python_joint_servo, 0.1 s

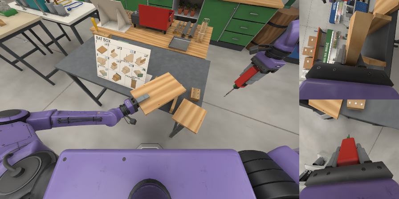R joints 151 70 31 85 72 119 -125, 464 -497 249, -9 7 -99, 100 0 -9, 46. L joints 69 62 68 134 -84 36 33, 406 16 151, 55 -83 0, 0 0 -100, 22. Torso joints 798. Base. Head 0 60. Camera 118 -1 636, 50 0 -87, 0 -100 0
right.servo_j([2.636, 1.227, 0.534, 1.483, 1.248, 2.076, -2.176])
right.gripper.move(0.046)
left.servo_j([1.206, 1.080, 1.188, 2.331, -1.474, 0.631, 0.584])
left.gripper.move(0.022)
torso.move(0.798)
base.move(0.000, 0.000, 0.000)
head.move(-0.001, 1.052)

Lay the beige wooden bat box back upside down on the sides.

right.servo_j([2.585, 1.204, 0.624, 1.633, 1.299, 2.011, -1.838])
right.gripper.move(0.036)
left.servo_j([1.141, 0.969, 1.245, 2.318, -1.277, 0.798, 0.437])
left.gripper.move(0.000)
